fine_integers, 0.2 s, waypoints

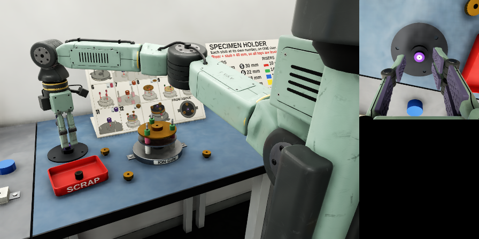R 751 382 53, 0 0 -100, -94 -35 0, 44. Base. Camera -15 299 418, 86 -31 -40, -34 -94 1
75105,38233,5294,25809,-17880,21,4447,0,0,0

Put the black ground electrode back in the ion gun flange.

75105,38234,4394,25812,-17883,21,4447,-7,-11,-1
